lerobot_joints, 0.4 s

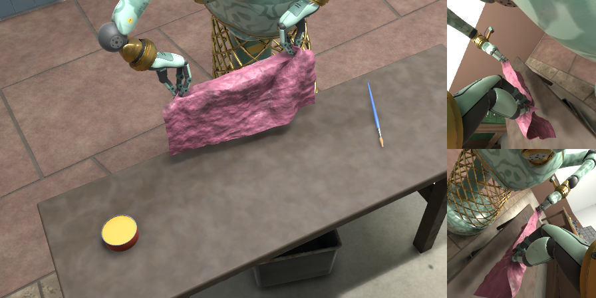R joints 149 18 -62 102 -140 88 2, 254 -345 646, 17 4 -98, -1 100 3, 0, tips 13 31 105, 18 42 105, 4 40 105. L joints 154 6 52 132 -32 -2 -20, 252 -62 646, 17 -3 -98, -1 100 -4, 0, tips 10 -33 104, 18 -40 105, 3 -43 106. Torso joints 324. Camera 1089 -563 1432, -61 23 -76, 42 90 -7
{"right_j1.pos": 148.9, "right_j2.pos": 17.7, "right_j3.pos": -61.6, "right_j4.pos": 101.9, "right_j5.pos": -139.7, "right_j6.pos": 88.3, "right_j7.pos": 2.4, "right_grip.pos": 0, "right_thumb_x.pos": 12.9, "right_thumb_y.pos": 31.4, "right_thumb_z.pos": 105.0, "right_index_x.pos": 17.9, "right_index_y.pos": 41.8, "right_index_z.pos": 105.4, "right_middle_x.pos": 3.6, "right_middle_y.pos": 40.2, "right_middle_z.pos": 105.0, "left_j1.pos": 154.3, "left_j2.pos": 5.9, "left_j3.pos": 52.2, "left_j4.pos": 131.7, "left_j5.pos": -32.3, "left_j6.pos": -2.0, "left_j7.pos": -19.8, "left_grip.pos": 0, "left_thumb_x.pos": 10.4, "left_thumb_y.pos": -33.0, "left_thumb_z.pos": 103.6, "left_index_x.pos": 17.8, "left_index_y.pos": -40.1, "left_index_z.pos": 104.8, "left_middle_x.pos": 3.3, "left_middle_y.pos": -43.3, "left_middle_z.pos": 106.5, "t1.pos": 324.3}

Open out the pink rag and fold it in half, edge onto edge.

{"right_j1.pos": 141.5, "right_j2.pos": 20.2, "right_j3.pos": -54.6, "right_j4.pos": 94.9, "right_j5.pos": -134.3, "right_j6.pos": 85.9, "right_j7.pos": 6.2, "right_grip.pos": 0, "right_thumb_x.pos": 18.3, "right_thumb_y.pos": 68.5, "right_thumb_z.pos": 83.1, "right_index_x.pos": 14.6, "right_index_y.pos": 17.2, "right_index_z.pos": 91.5, "right_middle_x.pos": 4.5, "right_middle_y.pos": 28.2, "right_middle_z.pos": 97.6, "left_j1.pos": 144.6, "left_j2.pos": 4.9, "left_j3.pos": 47.5, "left_j4.pos": 124.0, "left_j5.pos": -36.6, "left_j6.pos": -2.8, "left_j7.pos": -24.5, "left_grip.pos": 0, "left_thumb_x.pos": 17.4, "left_thumb_y.pos": -65.4, "left_thumb_z.pos": 84.7, "left_index_x.pos": 15.3, "left_index_y.pos": -18.7, "left_index_z.pos": 92.4, "left_middle_x.pos": 4.5, "left_middle_y.pos": -28.6, "left_middle_z.pos": 98.1, "t1.pos": 324.3}
